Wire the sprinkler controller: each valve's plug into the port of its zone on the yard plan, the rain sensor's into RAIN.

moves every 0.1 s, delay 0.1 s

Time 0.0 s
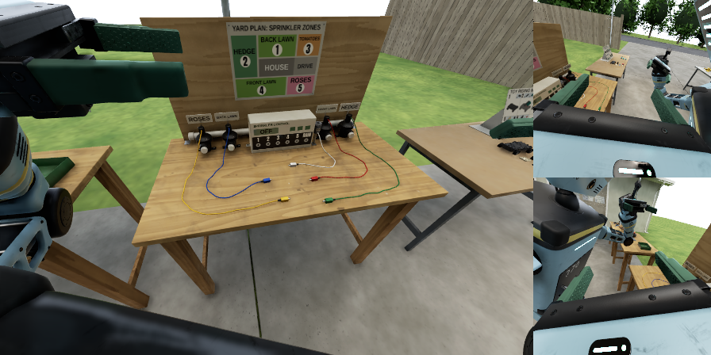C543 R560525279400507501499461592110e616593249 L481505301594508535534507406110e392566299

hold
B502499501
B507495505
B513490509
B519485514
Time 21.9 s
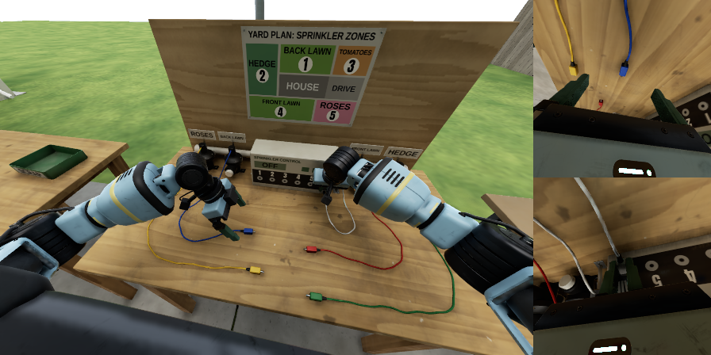C543 R554621366507591541402500518015e595573281 L480615329541591498505500600110e392581292

R499499497 L502520499499502500460
R499494492 L505528499499502500460
R499489489500499500500 L508531499500501500460
R498488487500494500500 L509527499500501500465
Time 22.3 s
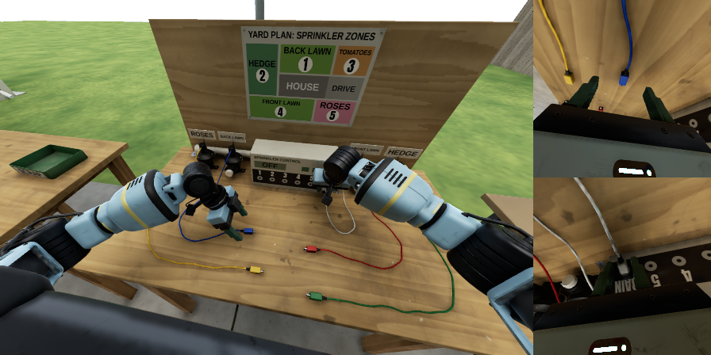C543 R553619364507591540402500517031e596573281 L482625328541591496508501600072e393584291

R497489486500488500513e516494494 L507519499500501500500
R497490484500484500500 L504510500
R496491483499482500500 L502505499500501500460
R495493482499482500500 L501502499500500500460
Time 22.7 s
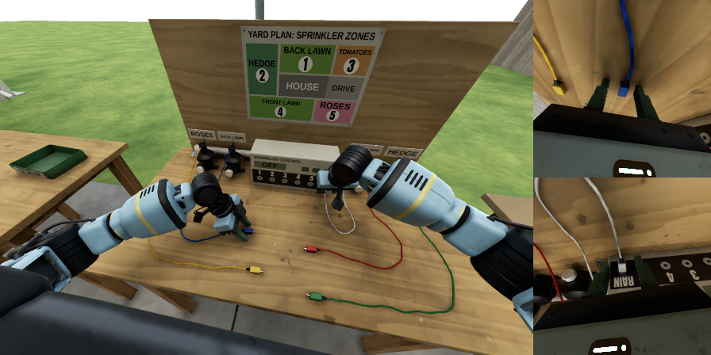C543 R552615357499591541400500498044e603571278 L484632328541591496509501600037e396587290

R496494482500482500500 L500500500500500500470
R497496483500484500500
R497496486499487500500
R497498491499491500500
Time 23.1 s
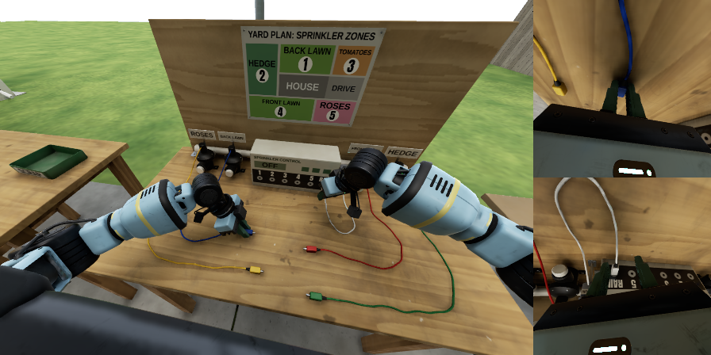C543 R550612350489591540404500473044e610570273 L485632328541591496509501600015e396588290

R499499496500495500500
R500500498
R500500499500499500500 L500500500
R500500500
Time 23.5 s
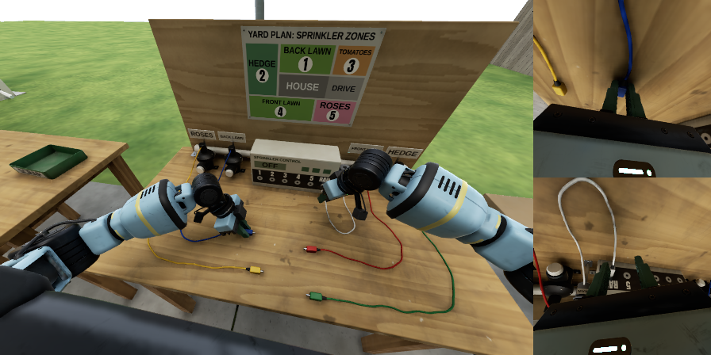C543 R550612348486591539406500466044e612570272 L485632328541591496509501600015e396588290

hold
R500500500 L500499500500499500500
R499499496500497500500 L500493501500494500500
R499498492500493500500 L500485502500488500500
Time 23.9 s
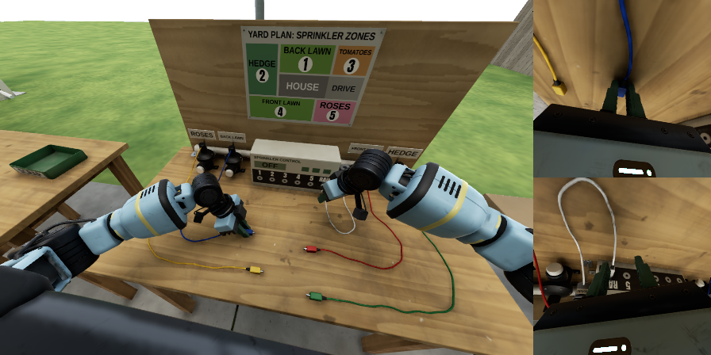C543 R550611347486591539406500465044e612570272 L485632328541591496507501600015e396588290

R498498488500489500500 L501481504500485500500
R497498484499485500500 L502480506500483500500
R496498482499483500500 L502481510500482500500
R496499481500482501500 L503482513500481500500
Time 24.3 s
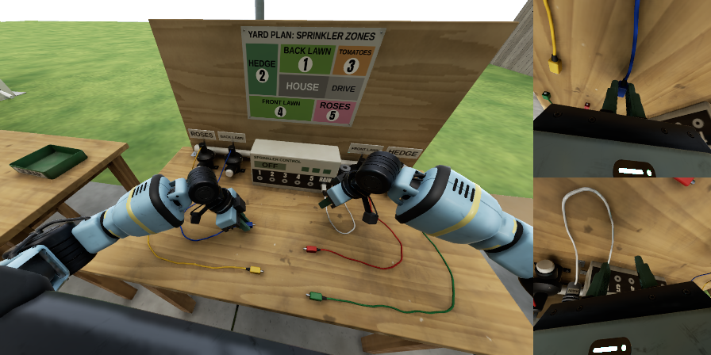C543 R549610341479591535415501448044e615569269 L485623330541591507483501599015e395586290

R496500480500482501500e511496491 L504485515500481500500
R497499480500482500500 L505487518501482500500
R497499480500482500500 L504492521501482500500
R496501480499482500500 L505495522500481500500
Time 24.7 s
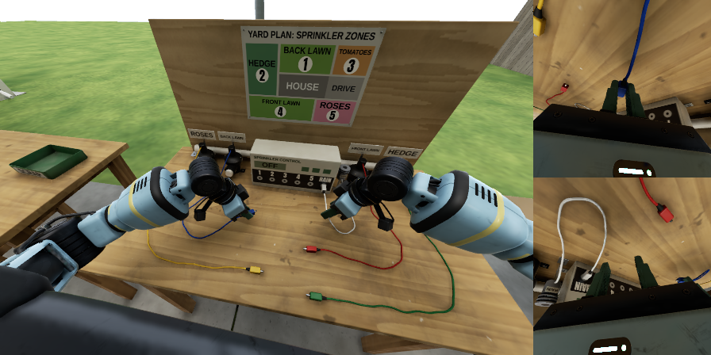C543 R547610333470591529432501426044e620568265 L487617338538591518456500590015e398586293

R496502480499482500500 L505497522500481500500
R496502480499482500500 L505499522500482500500
R496503479500482500500 L504502522500482500500
R496503480500482500500 L503502522501482500500
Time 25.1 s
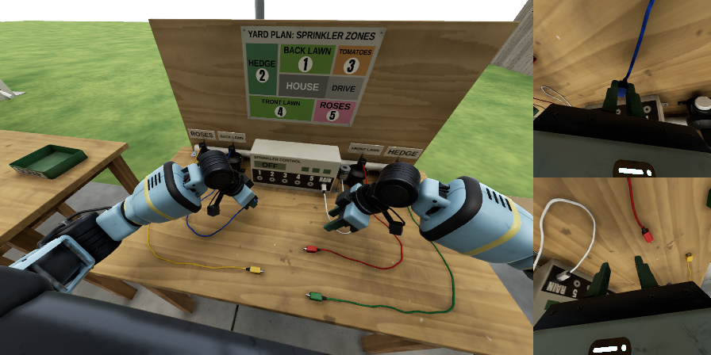C543 R545611323463591519455500411044e622568262 L489616347531591528432501573015e405586296

R496505480500482500500 L503503522501481500500
R496507481499482500500 L503504522500481500500
R495509483499485500500 L503505521500482500500
R494510487500489500500 L503505521500482500500
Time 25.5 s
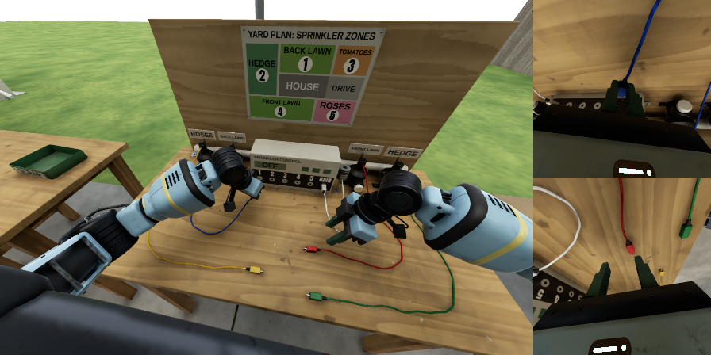C543 R544613315460591508481500402044e624569260 L490618357522591536414501551015e413588299

R495508492500494500500 L503505521500482501500
R497504498 L502505521501482501500
L502506519501485500500
L502506517500488500500
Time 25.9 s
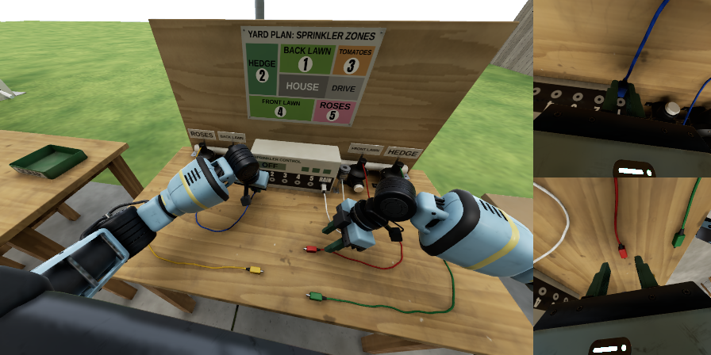C543 R542616312459591505489500401044e623570260 L491620366511591540403500526015e422588301

L502503512500493500500
R501500500 L501501506
hold
hold
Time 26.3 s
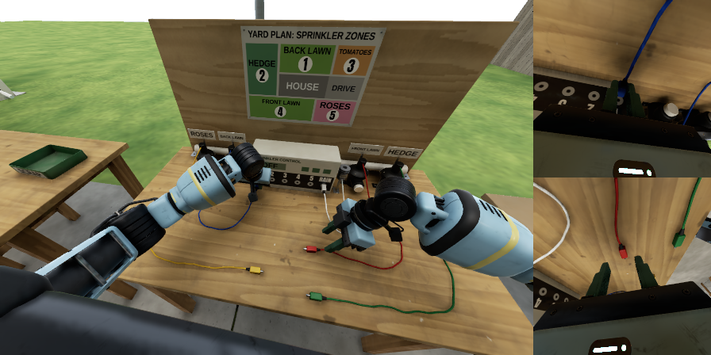C543 R542616312459591505489500401044e623570260 L492622371507591541401500517015e427587303

hold
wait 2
L501500503
L501500506
L502499506e502495504
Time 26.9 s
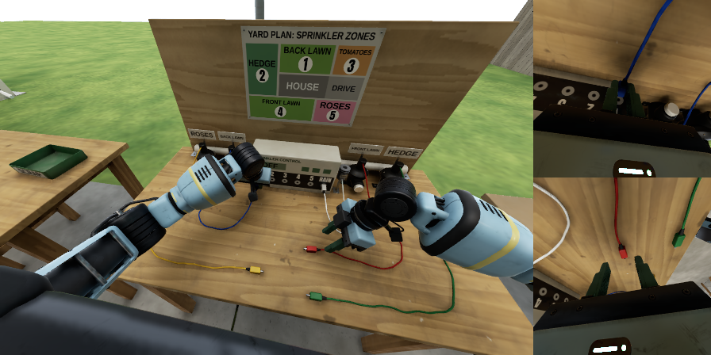C543 R542616312459591505489500401044e623570260 L492622372507591541402500517015e427587303

L502499506e501495503
L501499506
L501499506
L501500506
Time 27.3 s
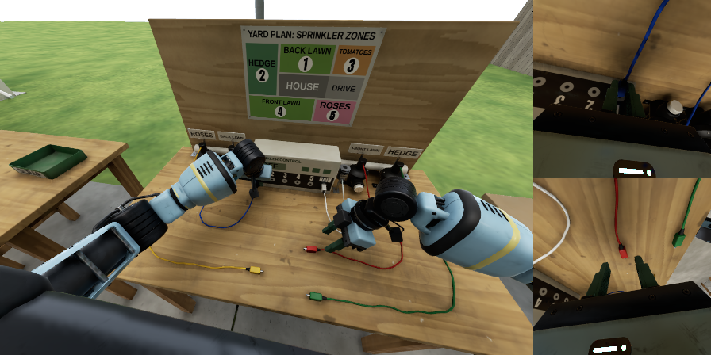C543 R542616312459591505489500401044e623570260 L492621374507591541402500517015e429585304

L501500507
L502500509
L503500512
L503499513
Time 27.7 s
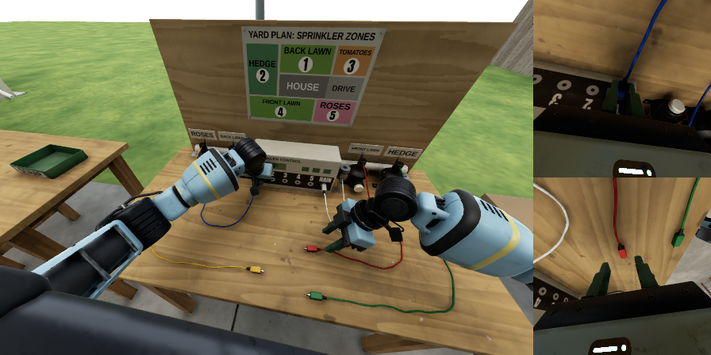C543 R542616312459591505489500401044e624570260 L493622377507592540401500517015e431584306

L503500515
hold
L503500512
hold
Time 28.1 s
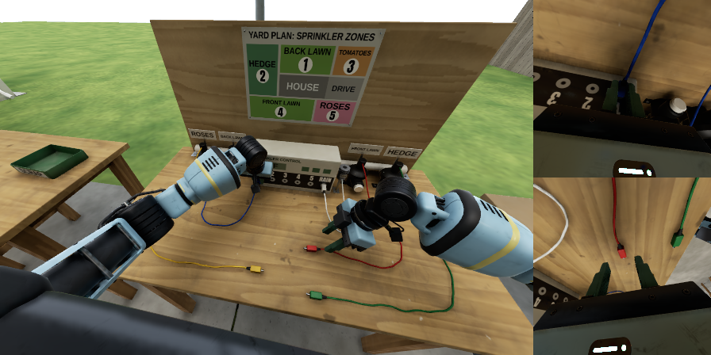C543 R542616312459591505489501401044e624571261 L493622378506592539401500517015e433583307

hold
L501500504
L500501498
L500501497
hold
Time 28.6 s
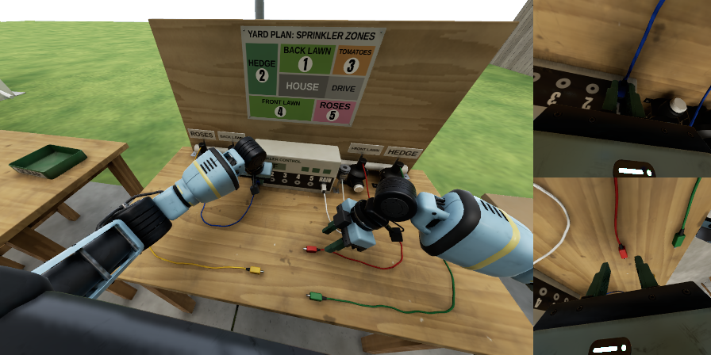C543 R542616312459591505489500401044e623570259 L492622377507591541401500517015e431584305

hold
R496509500500498500500 L500500497499500500516
R491518502500497500500 L500499496
R488525502500497500500 L499495492
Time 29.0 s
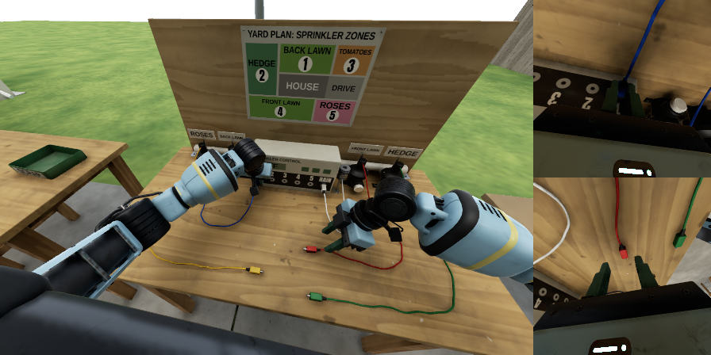C543 R541617312459591504490500401044e623571260 L492622377507591541401500517017e430584305

R488526501500497500500e490509506 L497490489500501500500
R490523500500497500500 L497487483500506500500
R492518501 L497487477500511500513
R495511500500499499500 L497489473500515500500
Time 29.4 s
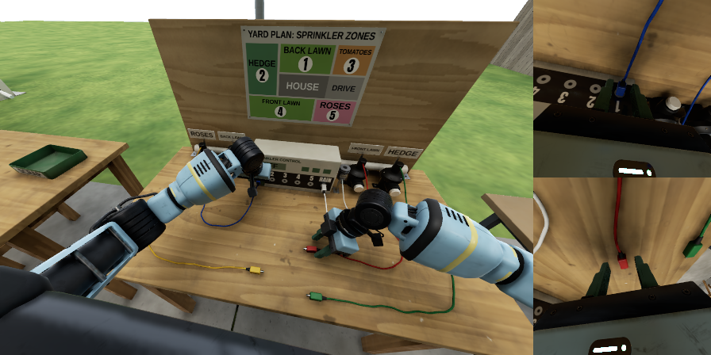C543 R536628313459591502495500400044e618576262 L492618372509591541402500521031e427585304

R498504500500499500460 L497490473499517500500
R500501500500500500460 L497492472499517500500
R500501500500500500460 L497494472499517500500e478498494
R500500500500500500472 L497496475500515500500
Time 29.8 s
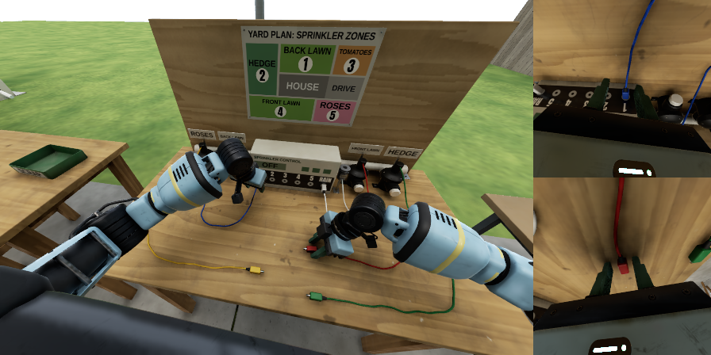C543 R535631313459591502496500400028e617577263 L490613360519591537410500544044e417586301

L498497479500513500500
L499499486499509501500
L499498493499505500500
L500499497
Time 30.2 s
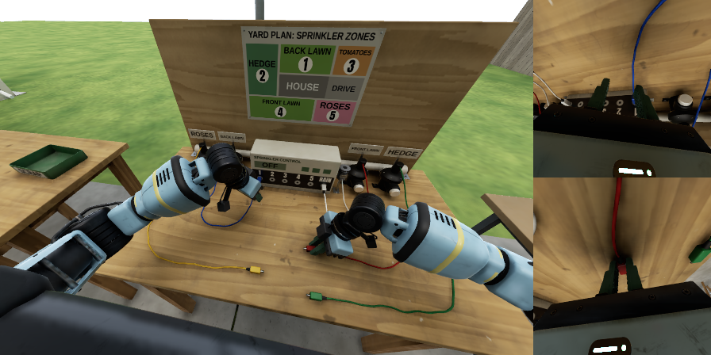C543 R535631313459591502496500400015e617577263 L490612351525591533421500561044e410586299

L500500499500500500500
hold
hold
R500492501500506500500 L499499495500503500500
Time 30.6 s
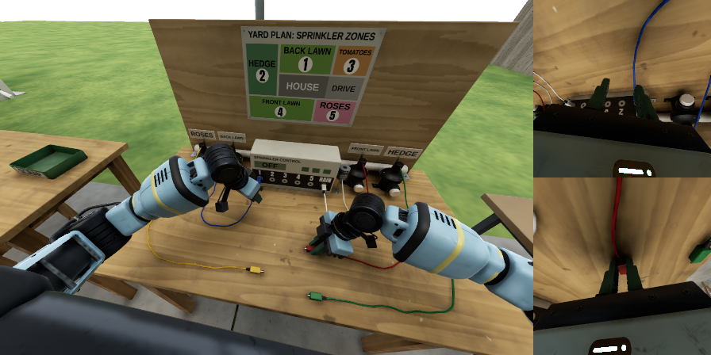C543 R535631313459591502496500400015e617577263 L489612350526591532422500562044e410586299

R499485503500512500500 L498499488500507500500
R497481505500515500500 L498498482500511500500
R496481507500516501500 L498498477500513500500
R496481511500517501500 L497499474500515500500
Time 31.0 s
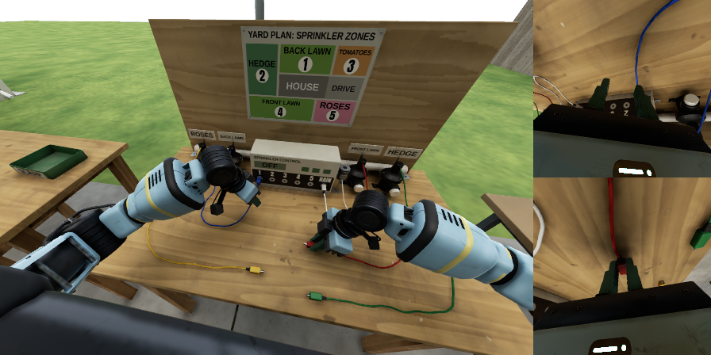C543 R534626314460591508480500402015e618576263 L489611345529591530428500570044e407586298

R495484513500518500500 L497499471499517501500
R493486516500518500500 L496499470499518501500
R493489517500518501500 L496500471499517500500
R493492519500518501500 L497500471499517500500
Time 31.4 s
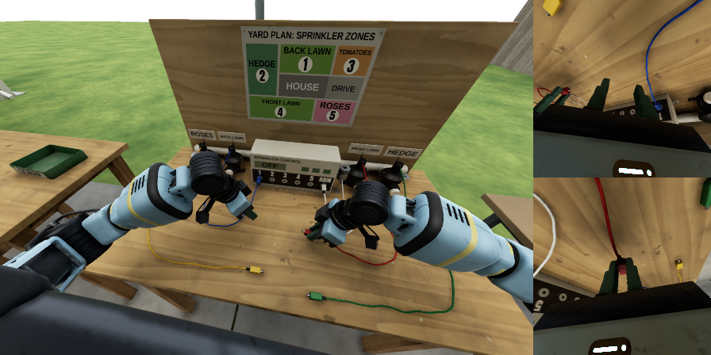C543 R532619320463591518455499411015e616575266 L488611333534591522447499585044e400585295

R493494520500518500500 L497500470500517500500
R494496520500517500500e487498513 L497502470500517500500
R494497521500517501500 L496503470499517500500
R495499521500517501500 L497503471499517500500
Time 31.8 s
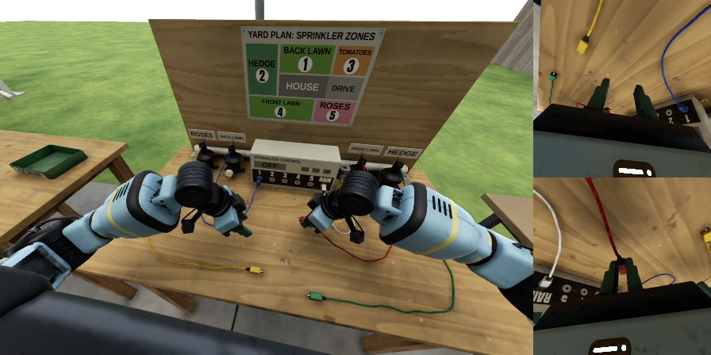C543 R529616328468591527432498426015e610574271 L486611319539592512472499596044e395585291

R496500521500518500500 L497503471500517500500
R496501521500518500500 L498505471500517500500
R496501521500518500500 L498507472499517500500
R497502521500518500500 L500508477499514500500
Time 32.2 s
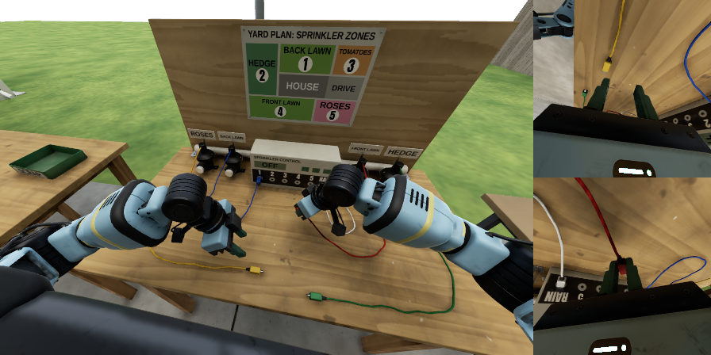C543 R527616338476591534415497447015e603575275 L485612306540592501497500600044e391585288

R498503521500518501500 L501509483500510500500
R499504521500518501500 L501507490500506500500
R500504520500517500500 L501504496
R500504520500517500500e482497509
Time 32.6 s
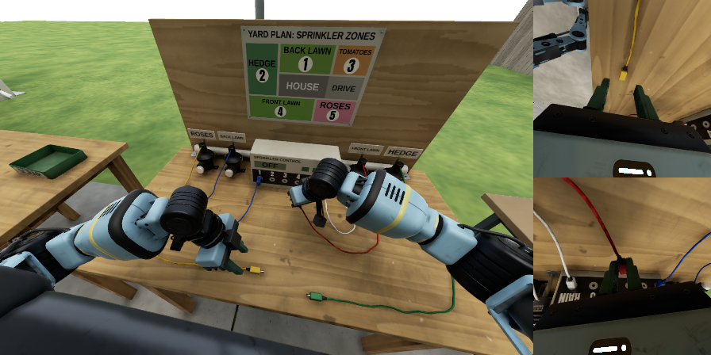C543 R526617347485591538404496473015e595576279 L485616299540592494514500599044e390586287

R501504520500518500500
R502504520500518500500
R503505520500517500500
R503505519500514501500
